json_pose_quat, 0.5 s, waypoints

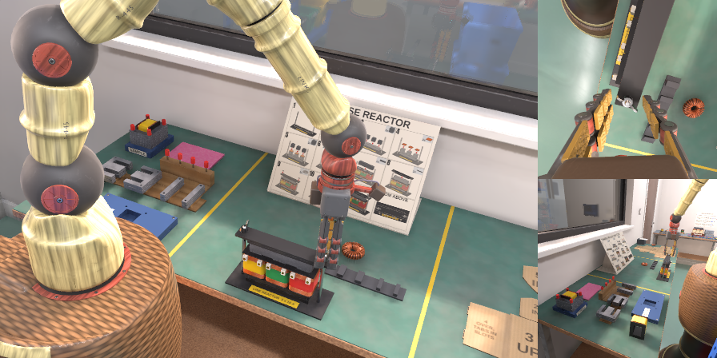R 348 -370 159, 0 -1 -100, 93 37 0, 47. Base. Camera -445 -601 878, 75 35 -56, 46 -89 6
{"arm": {"position": [0.348, -0.370, 0.159], "rotation": [0.002, 0.563, 0.826, -0.003], "gripper": 0.047}, "base": [0.000, 0.000, 0.000]}

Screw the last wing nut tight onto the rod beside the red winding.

{"arm": {"position": [0.347, -0.370, 0.159], "rotation": [0.000, 0.537, 0.844, -0.003], "gripper": 0.007}}
